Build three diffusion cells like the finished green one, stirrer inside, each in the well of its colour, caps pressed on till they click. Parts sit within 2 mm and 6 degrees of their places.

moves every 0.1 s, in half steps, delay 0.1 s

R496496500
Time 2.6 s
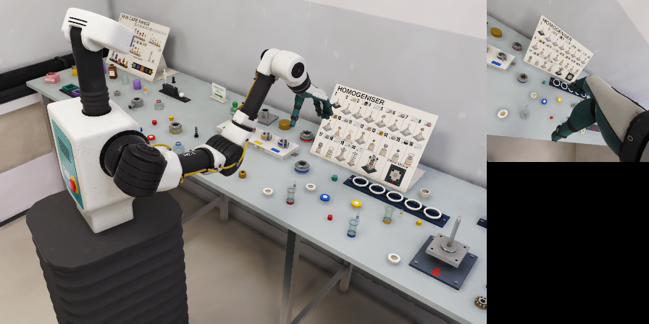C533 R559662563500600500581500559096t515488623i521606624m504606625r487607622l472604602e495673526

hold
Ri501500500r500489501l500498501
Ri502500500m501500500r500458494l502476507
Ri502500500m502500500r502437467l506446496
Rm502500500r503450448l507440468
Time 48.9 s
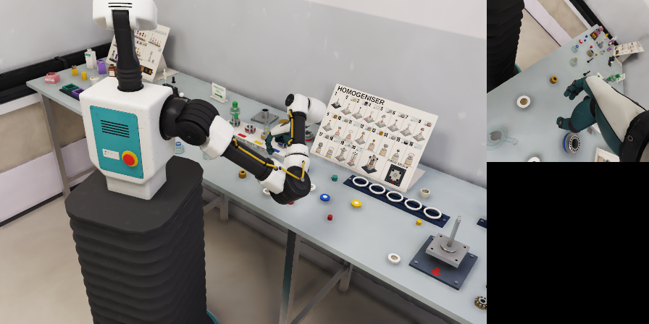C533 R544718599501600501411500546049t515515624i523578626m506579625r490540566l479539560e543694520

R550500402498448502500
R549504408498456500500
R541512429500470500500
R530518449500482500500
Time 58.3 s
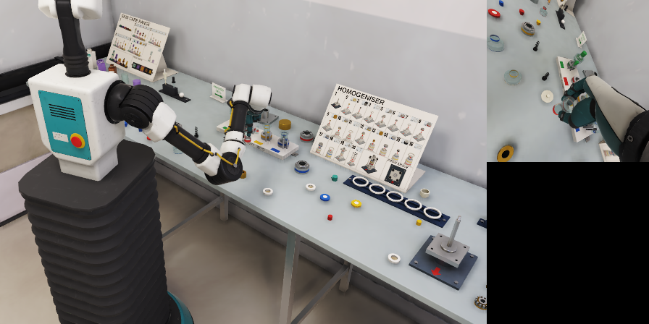C533 R516718642500600500478500598020t517528625i524563626m507563625r490543556l478541551e494703554

R501420578500530500500
R501408590500538498500
R503404594500544498500
R501404594500548498500t500512497
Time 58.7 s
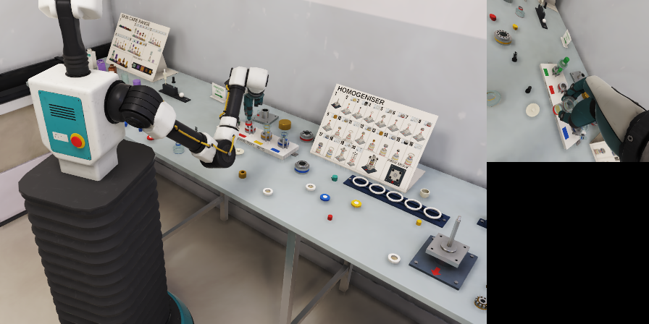C533 R517705656500600500496500600020t517528625i524563626m507563625r490543556l478541551e487700575

R503404590500552498500
R503404590500554498500
R503412590500554498500
R503448592500554498500
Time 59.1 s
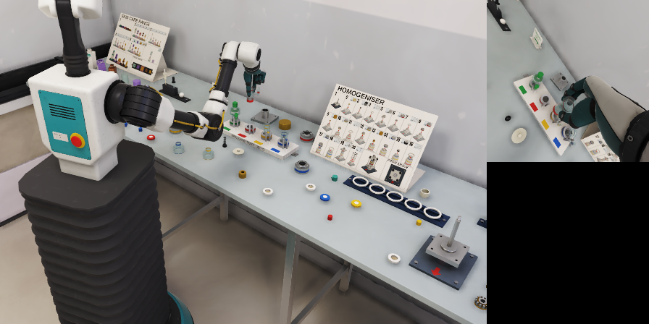C533 R518686676499600500532501595020t516528625i524563626m507563625r490543556l478541551e474682604

R501494586500554498500
R500554560500554498500
R499596530502554496500
R500628506502552498500
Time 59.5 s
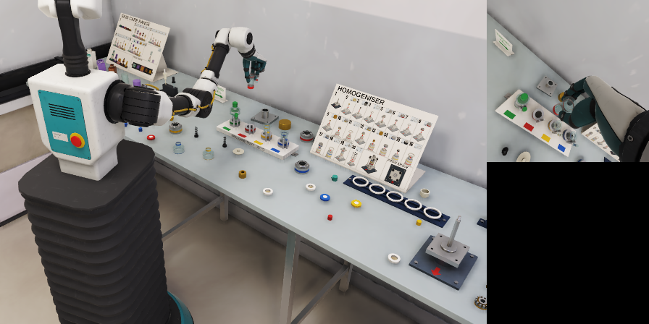C533 R518687690499600499563501578020t516528625i524563626m507563625r490543556l478541551e465676611

R500634498500548498500
R498630496500540498500
R496620498500532498500
R496596498502522498500
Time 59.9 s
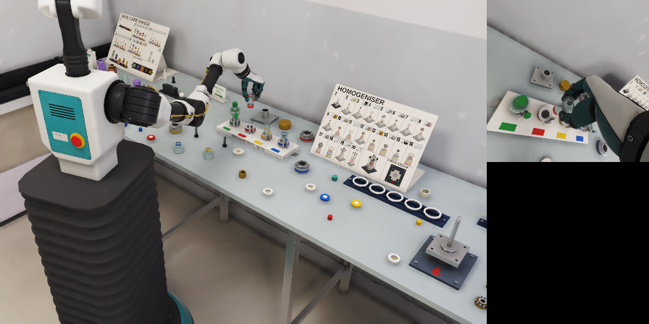C533 R519709691500600499581501558020t516528625i524563626m507563625r490543556l478541551e461683609

R496568498500512500500
R498536498
R498512498500502500500
R498498498
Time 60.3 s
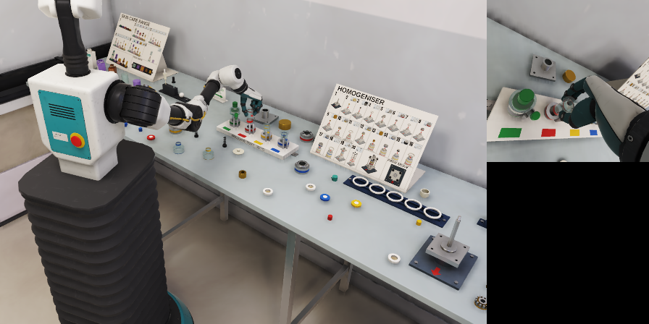C533 R518724691500600499587501550020t516528625i524563626m507563625r490543556l478541551e459686608

hold
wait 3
R498494498
hold
hold
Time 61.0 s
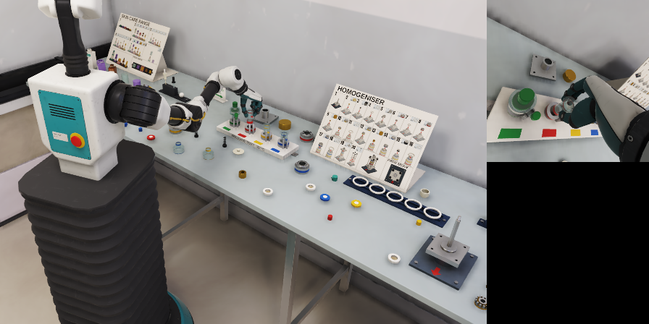C533 R518725691500600500587500549020t516528625i524563626m507563625r490543556l478541551e459687608

R500506496
R502520496500502500500
R502534496
R500538498
